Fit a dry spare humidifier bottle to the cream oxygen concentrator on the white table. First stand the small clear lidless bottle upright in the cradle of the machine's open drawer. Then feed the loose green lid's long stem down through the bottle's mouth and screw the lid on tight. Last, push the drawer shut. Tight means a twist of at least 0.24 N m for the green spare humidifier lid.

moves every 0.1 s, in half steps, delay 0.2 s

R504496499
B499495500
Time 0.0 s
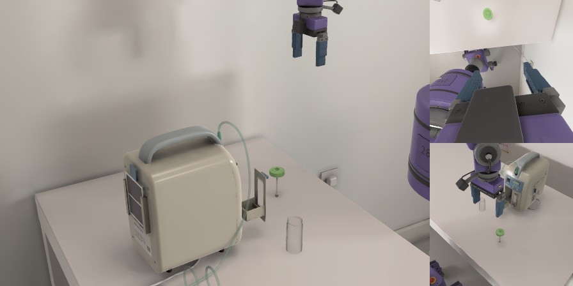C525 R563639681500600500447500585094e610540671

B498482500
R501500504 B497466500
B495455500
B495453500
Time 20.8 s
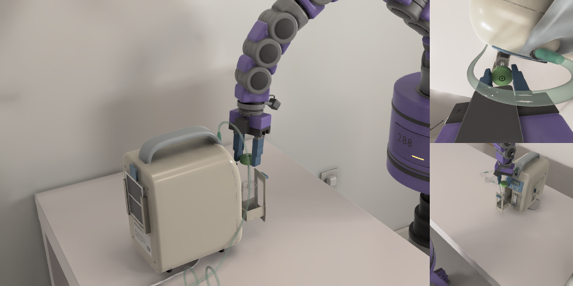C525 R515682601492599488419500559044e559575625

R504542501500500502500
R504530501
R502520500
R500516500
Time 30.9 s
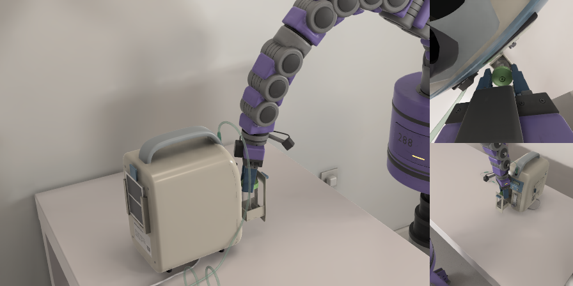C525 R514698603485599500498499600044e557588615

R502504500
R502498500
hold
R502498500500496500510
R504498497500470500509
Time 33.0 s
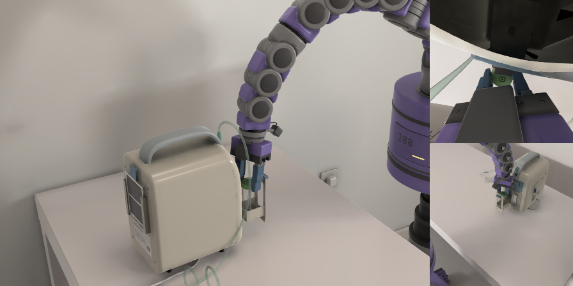C525 R515698601489599490424499565044e556589622

R499512506498584500500
R501512504498576500500
R503510504498560498500
R502506502498536498500
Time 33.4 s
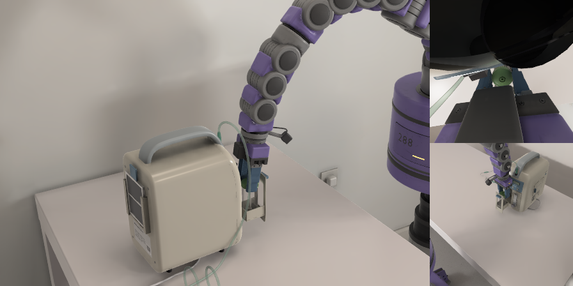C525 R514698602485599496469499595044e556588618

R502500502500516500500
hold
R502498500498500500510
R502498498498476500509
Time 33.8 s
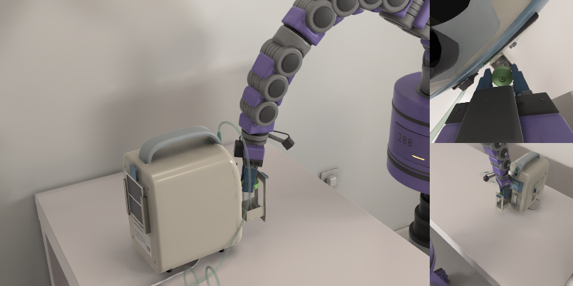C525 R514698602485599500497500600044e557588615

R501500496500446500500
R502498498500420500500
R503496495500404500500
R505496497500410500500
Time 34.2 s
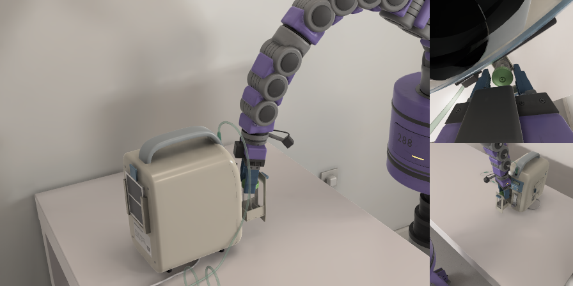C525 R514699602485599497479500598053e557588617

R504496497500426500460
R502496498500452500460
R504498499500480500460
R504498501500496500490
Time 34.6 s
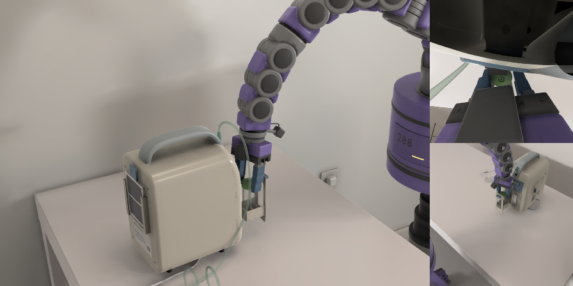C525 R515698601490599489425500566045e556589623

R504498501500500500490
R499498504493500495490
R494496511482500489500
R489494518472500483500
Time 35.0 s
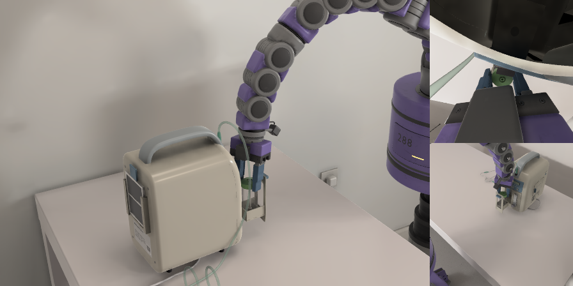C525 R515698601491599488419500559044e555589623

R490496520468500482500
R490498520468500482500
R489500518470500482500
R491502516474500485500
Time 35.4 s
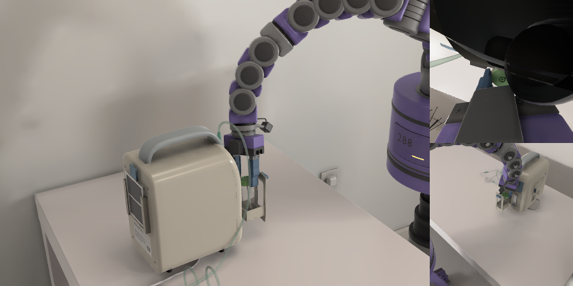C525 R513698604502596471420519557044e552595634

R492506512482500489500
R496508509489500496500
hold
hold
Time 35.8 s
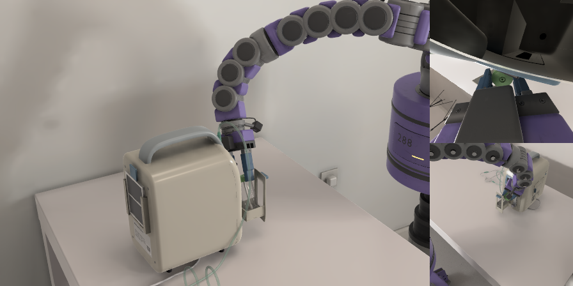C525 R511698608514587453423540551044e548605641

R501508504503514493500
R499506504506528489500
R499506504509534486500
R501506504509534486500
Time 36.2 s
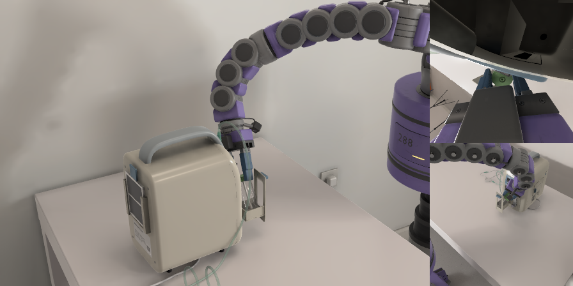C525 R511698608514586451426542553044e548606641

R501506506509536484500
R501506504509536484500
R501506504511536484500
R501506504511538484500
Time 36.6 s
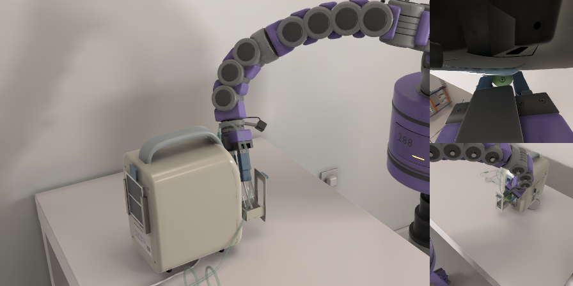C525 R510698608511587453445545571044e549605641

R503506504511538484500
R503506504509538484500
R503506504509538484500
R502506502511536484500
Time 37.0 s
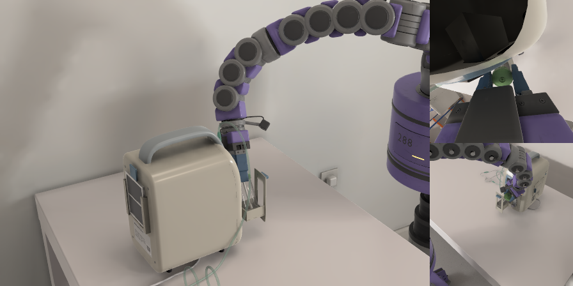C525 R510698609510589456470544584044e549604640

R502506502509534486500
R502506500508530488500
R504506499505518493500
hold
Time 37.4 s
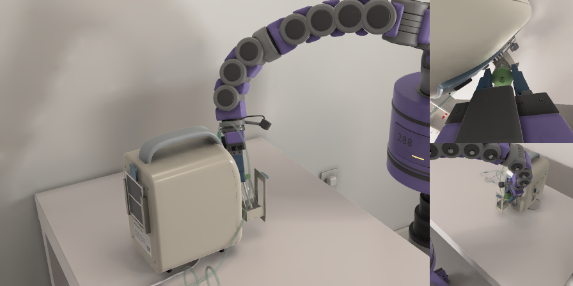C525 R510698609509591460497541591044e550603638

hold
R509502492511496506500
R512498487519490514500
R513496485520480518500
